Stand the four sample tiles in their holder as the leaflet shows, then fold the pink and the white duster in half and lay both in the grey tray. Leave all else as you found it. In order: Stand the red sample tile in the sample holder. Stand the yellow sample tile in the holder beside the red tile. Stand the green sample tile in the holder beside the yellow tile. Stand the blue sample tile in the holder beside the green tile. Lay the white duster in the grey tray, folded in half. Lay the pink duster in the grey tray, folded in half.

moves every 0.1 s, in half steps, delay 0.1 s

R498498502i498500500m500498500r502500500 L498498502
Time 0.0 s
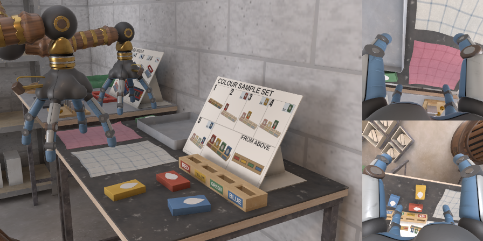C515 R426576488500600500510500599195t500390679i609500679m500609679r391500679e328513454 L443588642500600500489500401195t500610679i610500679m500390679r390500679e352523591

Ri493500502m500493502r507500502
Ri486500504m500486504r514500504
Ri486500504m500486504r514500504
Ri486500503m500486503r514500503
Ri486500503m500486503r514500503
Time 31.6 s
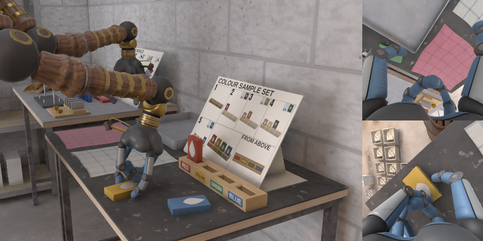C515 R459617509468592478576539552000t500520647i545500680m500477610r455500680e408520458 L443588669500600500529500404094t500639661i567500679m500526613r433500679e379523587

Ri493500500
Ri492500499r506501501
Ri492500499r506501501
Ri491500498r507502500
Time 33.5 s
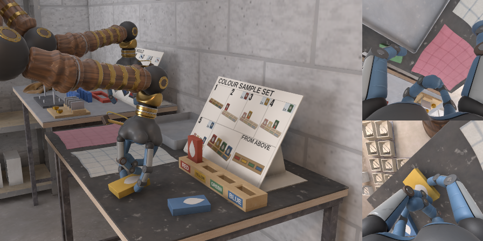C515 R462611510478596484580527554000t500520647i531499678m500477610r456502684e403518451 L443588669500600500529500404094t500639661i567500679m500526613r433500679e379523587

R559458521529504448500t500510487i495502498
R567464525533504446500
R571468526533504442500e419532478
R571470526535504442500
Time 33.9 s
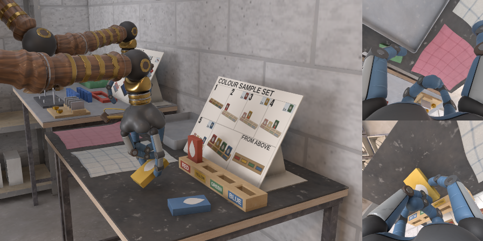C515 R476602515514599505583485553000t500520649i532502679m500477610r456501684e389522441 L443588669500600500529500404094t500639661i567500679m500526613r433500679e379523587

R571470526535502442500
R571472526535502442500
R574472528537502442500
R572480528535502444500
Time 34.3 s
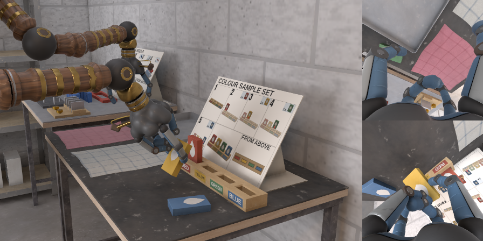C515 R493596521553580527569441542000t500520647i532501679m500477610r457501684e371531442 L443588669500600500529500404094t500639661i567500679m500526613r433500679e379523587

R567488527531502450500
R557498525526502459500
R547508524520502467500
R533516520513502477500
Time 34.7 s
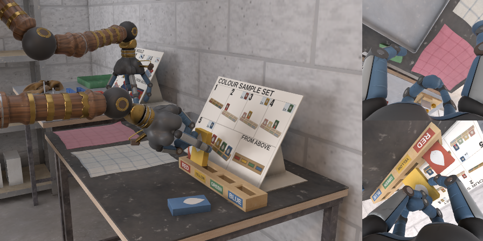C515 R510592527576549542543413524000t500520648i532501679m500477610r457500684e364540450 L443588669500600500529500404094t500639661i567500679m500526613r433500679e379523587

R521518513507500486500
R510512507504500492500
R502506504
R498502504
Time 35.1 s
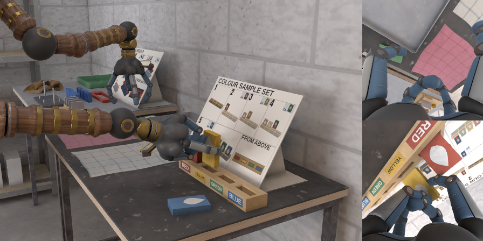C515 R516595530581537545532407518000t500520647i532501679m500477610r457500684e367542455 L443588669500600500529500404094t500639661i567500679m500526613r433500679e379523587

hold
hold
R496500502500502498500
R494502502500504496500
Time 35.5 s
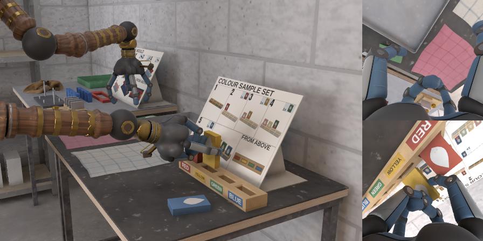C515 R516596530582537544532407518000t500520648i532501679m500477610r457500684e367542455 L443588669500600500529500404094t500639661i567500679m500526613r433500679e379523587

R490508503498508496500
R490514505498508496500
R492518504498506496500
R494522502
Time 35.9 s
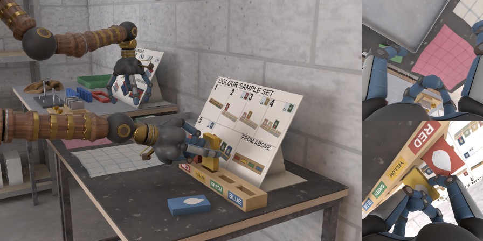C515 R515598531584535541531406517000t500520649i532501679m500477609r457500684e362548462 L443588669500600500529500404094t500639661i567500679m500526613r433500679e379523587

R496524502
R498524502
R498516502
R496510502
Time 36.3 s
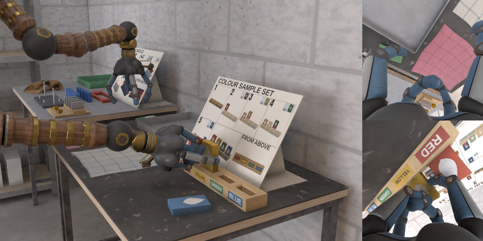C515 R515604531585535539530406517000t500520648i532501679m500477610r457500684e362549465 L443588669500600500529500404094t500639661i567500679m500526613r433500679e379523587

hold
Ri501498501
Ri501496501
R498498502t500511484i501495501
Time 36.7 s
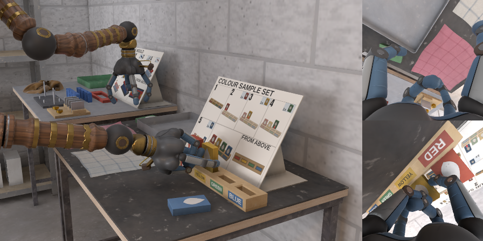C515 R515605531585535539530406517000t500520649i532501679m500477609r457501684e362549465 L443588669500600500529500404094t500639661i567500679m500526613r433500679e379523587

R498500502t500511485i504496500r491500500
Rt500510487i506497500r492500500
Ri506500499r492500500
Ri507504500r490500500
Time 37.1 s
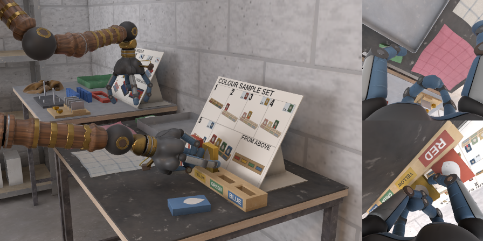C515 R515605530585535540530406517000t500520647i534498679m500477610r452501684e362549465 L443588669500600500529500404094t500639661i567500679m500526613r433500679e379523587

Ri508506502r493500501
Ri507509503r496500501
Ri502508502
Ri499506501
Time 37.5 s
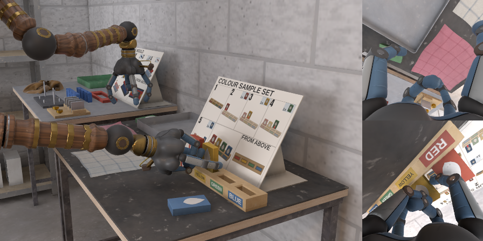C515 R515605530585535539530406517000t500520648i537502678m500477609r443501684e362549465 L443588669500600500529500404094t500639661i567500679m500526613r433500679e379523587

Rt500511484i497502501r501500500
Rt500511485i497496501
Rt500510487i498492501
Ri501491501
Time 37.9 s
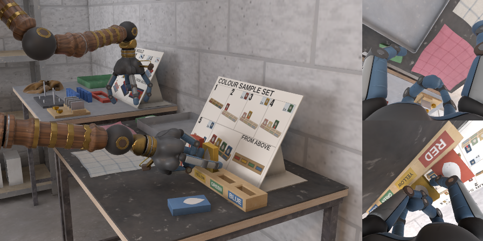C515 R515605531585535540530406518000t500520647i533504680m500477610r444501685e362549465 L443588669500600500529500404094t500639661i567500679m500526613r433500679e379523587

Ri503491500
Ri506496499 L498500502
R494496498i506502500 L500500508500498500500
R488494497i506509499 L503502516500494500500
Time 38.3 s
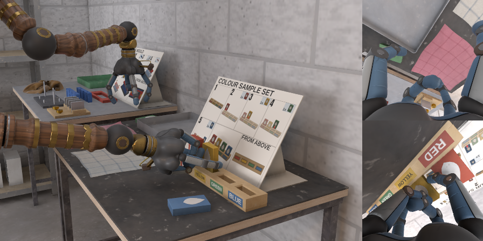C515 R515605531585535539530406517000t500520648i534494679m500477610r444501685e362549465 L443588669500600500529500404094t500639661i567500679m500526613r433500679e379523587

R478490491498500502500i504509500 L509506526500490500500
R471486481496500506500t500511484i500509499 L514510533500488500500
R468484468493500516500t500511485i497502500r500500499 L518514543500484498500
R466486454487500527500t500510487i497497500r495500498 L523516553500480498500
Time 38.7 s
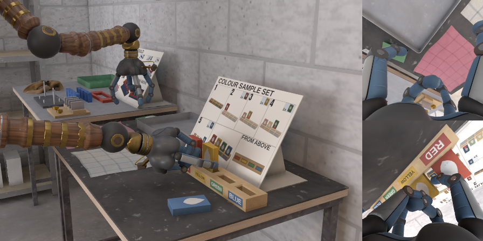C515 R511604528584537539532407519000t500520647i539504679m500477610r444501685e358549463 L446589674499600500535501406094t500639661i567500679m500526613r433500679e383522591

R467490438482498539500i499495500 L527518561500476498500
R472492429477498549500r495499498 L529522565500474498500
R476492425473498555500r496499498 L527526563500476498500
R478494423471498560500i500499500 L525528557502480498500
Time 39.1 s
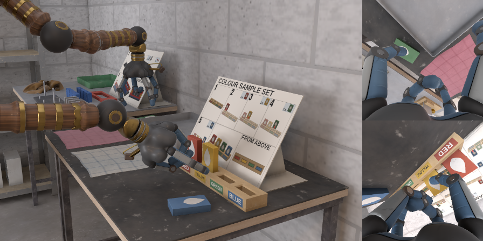C515 R504603515571563532556422529000t500520648i537501679m500477610r440500683e360540449 L452594687499600500551500414094t500639661i567500679m500526613r433500679e391518603

R480492421469498560500r500500498e621396440 L520532547502484498500
R480492421469496560500 L516534535502488498500
R480492423471496560500t500511484r502500498 L509532528500492498500
R482492427473498557500t500511485 L505530520
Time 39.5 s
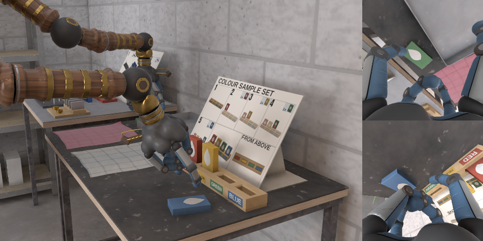C515 R498604497536592516581460543000t500520648i537500679m500477609r439500680e382520436 L457601697499600500562501421094t500639661i567500679m500526613r433500679e395516615

R485492439477500551500t500510487r501500499 L503526514502498498500
R490494452480500541500 L502524508
R492496468485498529500 L500516504500500498500
R495494482491498516500 L498510504
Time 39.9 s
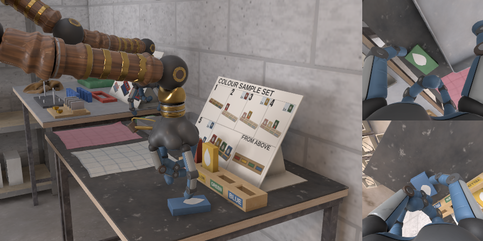C515 R493604483500600500588500547000t500520647i537500679m500477610r440500679e401508438 L459608700499600500564501423094t500639661i567500679m500526613r433500679e395517620

R496494492494500508500
hold
hold
Rt500511484
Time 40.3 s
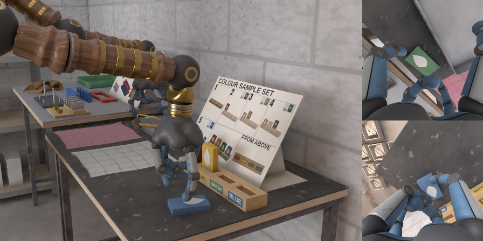C515 R492604480492600496588509547000t500520648i537500679m500476609r440500679e405505441 L459609701500600500564500423094t500639661i567500679m500526613r433500679e394517621

Rt500511485
Rt500510487 L496504500
L496508500
L498514500
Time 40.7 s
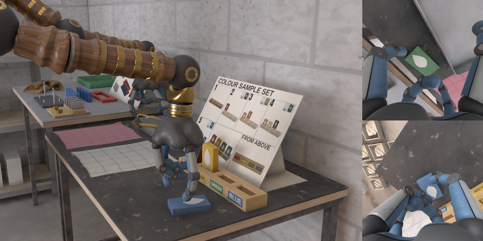C515 R492604480492600496588509547000t500520647i537500679m500477610r440500679e406505441 L459610700500600500564500423094t500639661i567500679m500526613r433500679e394517621

L498520500e503498512
L498522500
L498520500
L496516500
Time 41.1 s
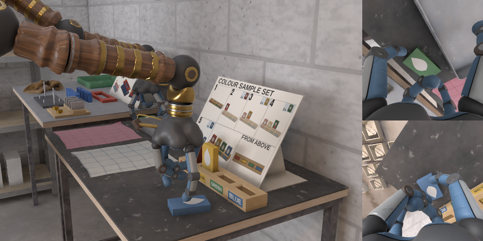C515 R492604480492600496588509547000t500520648i537500679m500477609r440500679e405505441 L459614700500600500564500423094t500639661i567500679m500526613r433500679e394517623

Rt500511484 L496510502
Rt500511485
Rt500510487 L498500500
hold
L498498500
Li490500500r510500500
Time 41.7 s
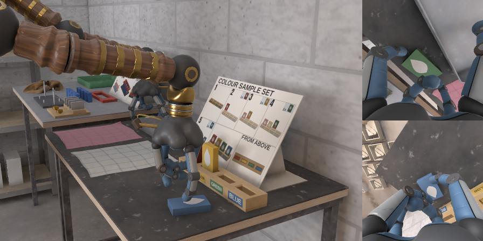C515 R492604480492600496588509547000t500520647i537500679m500477609r440500679e405505441 L459617700500600500564500423094t500639661i567500679m500526613r433500679e394518624

Rm500498502
Li490500500r510500500
Li491500500r509500500
Rt500511484 Li491500500r509500500
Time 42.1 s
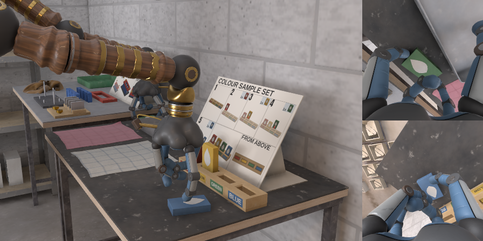C515 R492604480492600496588509547000t500520648i537500679m500477609r440500679e405505441 L459616700500600500564500423094t500639661i559500679m500526613r441500679e394518624

Rt500511485 Li490500499r510500499
Rt500510487 Li488500498r512500498
Li487500497r513500497
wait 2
Rt500510487m500498502 L498494500
L498488500
Rt500510486m500498502 L498472500
